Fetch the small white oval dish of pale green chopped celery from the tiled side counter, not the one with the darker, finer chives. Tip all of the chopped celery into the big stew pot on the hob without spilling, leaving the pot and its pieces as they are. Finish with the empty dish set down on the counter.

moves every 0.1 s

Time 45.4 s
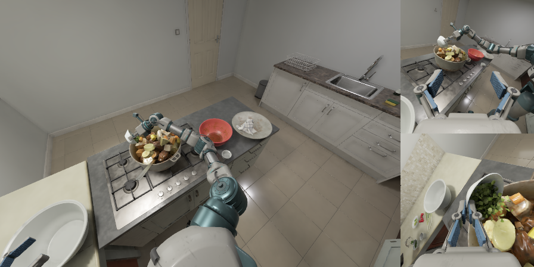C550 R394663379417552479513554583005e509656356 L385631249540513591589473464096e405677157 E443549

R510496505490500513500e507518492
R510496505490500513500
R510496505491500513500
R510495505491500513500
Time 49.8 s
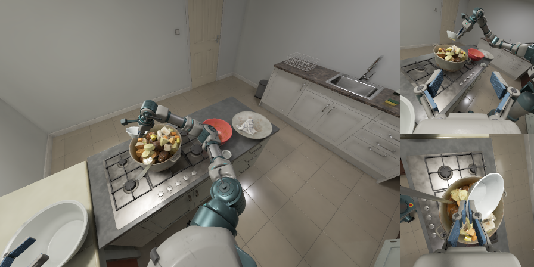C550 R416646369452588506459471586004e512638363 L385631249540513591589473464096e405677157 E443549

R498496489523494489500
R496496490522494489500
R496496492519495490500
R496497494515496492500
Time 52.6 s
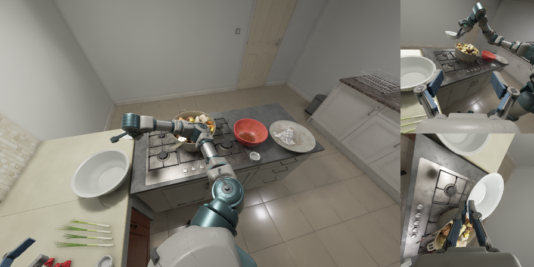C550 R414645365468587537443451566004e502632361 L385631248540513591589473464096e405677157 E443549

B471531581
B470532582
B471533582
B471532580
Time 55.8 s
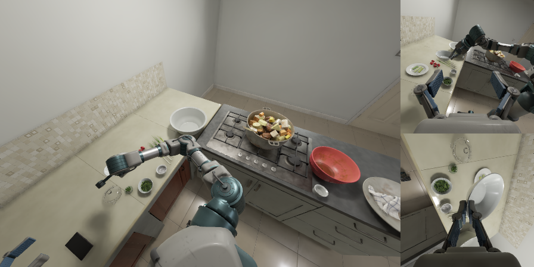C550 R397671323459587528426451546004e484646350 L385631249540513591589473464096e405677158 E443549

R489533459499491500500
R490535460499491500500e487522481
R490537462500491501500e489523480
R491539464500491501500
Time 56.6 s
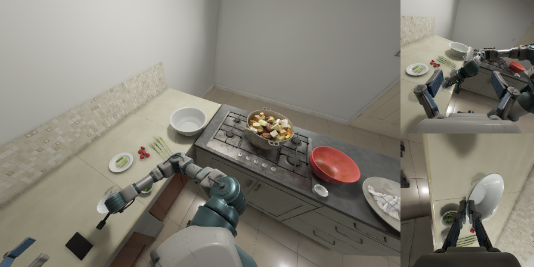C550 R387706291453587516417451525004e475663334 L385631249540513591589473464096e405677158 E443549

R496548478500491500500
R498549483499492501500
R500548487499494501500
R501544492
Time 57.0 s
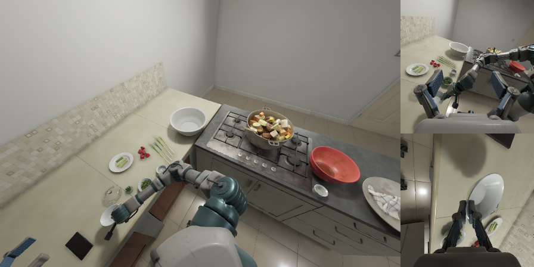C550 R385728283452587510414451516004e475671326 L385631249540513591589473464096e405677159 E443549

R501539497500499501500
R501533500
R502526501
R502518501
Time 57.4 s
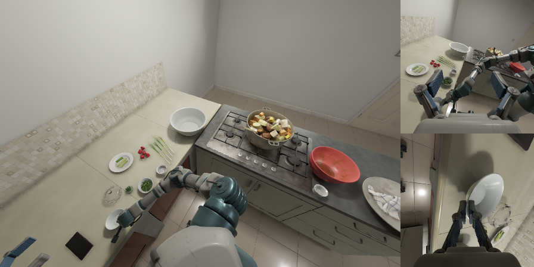C550 R385744282452587509414451515004e476676321 L385631249540513591589473464096e405677159 E443549

R502512501
R502505502
hold
hold
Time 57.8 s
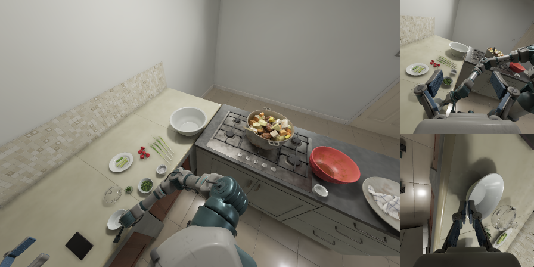C550 R385747282451587509414451515004e476677320 L385631249540513591589473464096e405677159 E443549

hold
R501498500
hold
R501498500500500500526
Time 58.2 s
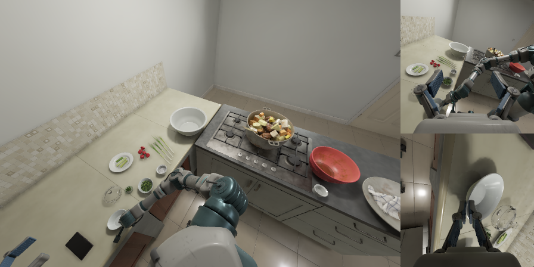C550 R385747282452587509414451515004e476677320 L385631249540513591589473464096e405677159 E443549

hold
hold
hold
hold
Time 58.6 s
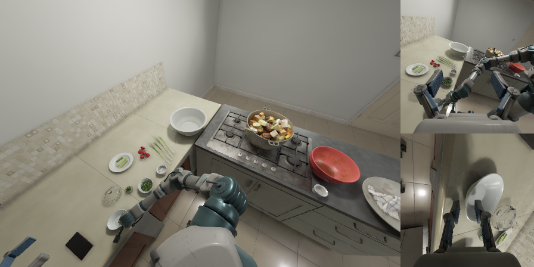C550 R385747282452587509414451515032e476677320 L385631249540513591589473464096e405677159 E443549

hold
R505494500
R510484499
R514473498
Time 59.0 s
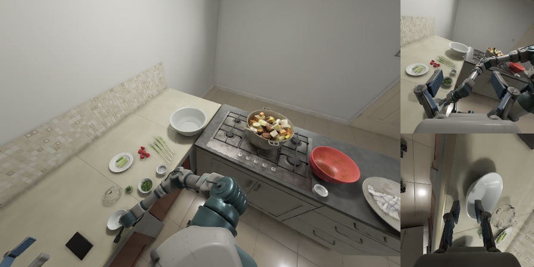C550 R387745282452587509414451515032e477677322 L385631249540513591589473464096e405677159 E443549

R518465497
R521458496
R522453495e505491515
R521451496e503490513
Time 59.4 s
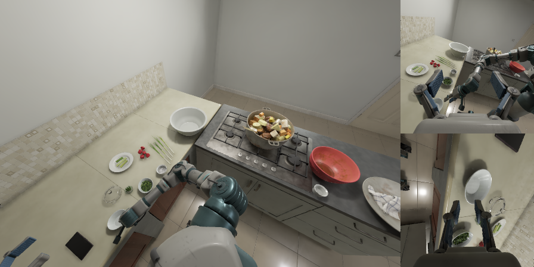C550 R395727280451587509415450515032e480673330 L385631249540513591589473464096e405677159 E443549

R519455497
R513467497
R506485499
hold
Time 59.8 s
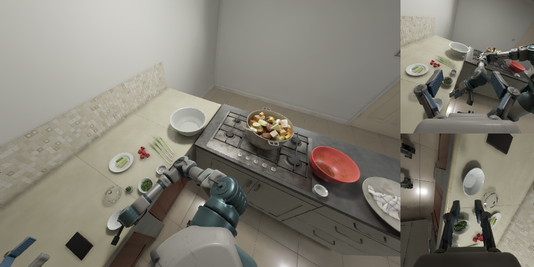C550 R400714279451587509415450515032e481670333 L385631249540513591589473464096e405677159 E443549

R501499500
hold
R502498500
hold
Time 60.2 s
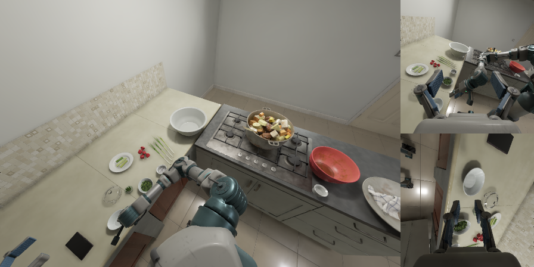C550 R400714279452587509414451515032e481670333 L385631249540513591589473464096e405677159 E443549

R502497500
hold
R501498501
hold
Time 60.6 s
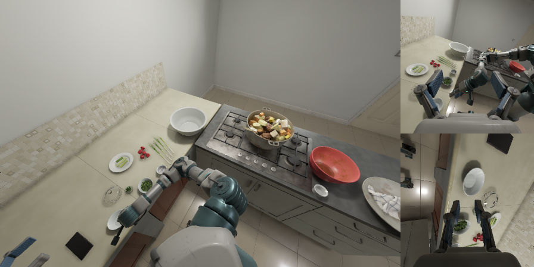C550 R400714279452587509414451515032e481670333 L385631249540513591589473464096e405677159 E443549

hold
hold
hold
hold
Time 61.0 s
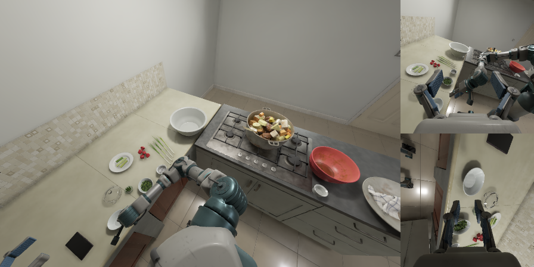C550 R400714279452587509414451515032e481670333 L385631249540513591589473464096e405677159 E443549

hold
hold
hold
hold
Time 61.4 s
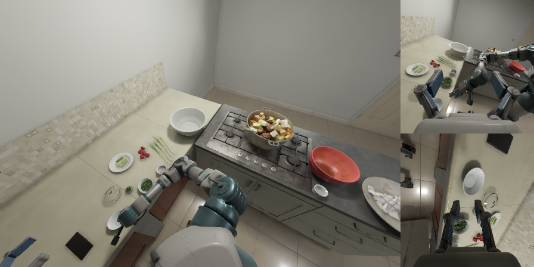C550 R400714279452587509414451515032e481670333 L385631249540513591589473464096e405677159 E443549

hold
hold
hold
hold
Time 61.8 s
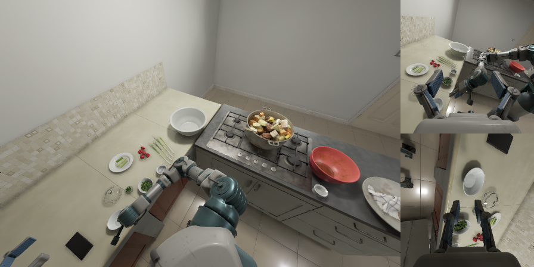C550 R400714279452587509414451515032e481670333 L385631249540513591589473464096e405677159 E443549

hold
hold
hold
hold
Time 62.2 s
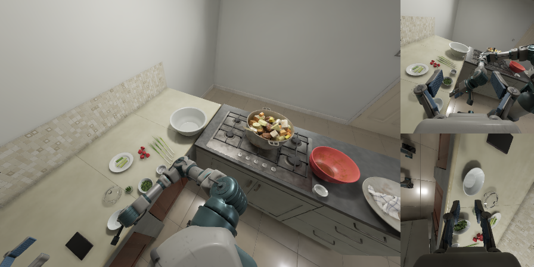C550 R400714279452587509414451515032e481670333 L385631249540513591589473464096e405677159 E443549

done
